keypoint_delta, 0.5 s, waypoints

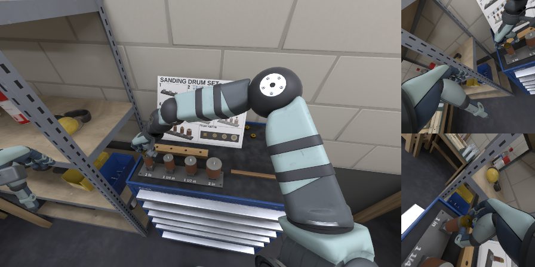R -203 446 362, 1 100 0, -95 1 33, 20, tips 14 17 90, 14 61 92, 5 37 59, -8 34 52. L -318 276 156, 0 100 1, 39 1 -92, 81, tips 13 10 103, 18 -89 104, 3 -89 105, -11 -90 102. Base. Camera 549, 0 68 73, 100 0 0

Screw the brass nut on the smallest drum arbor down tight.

R501500502488500532505499466t500500500i500500500m500500503r500499503 L501500500499500500499500500 B500500500
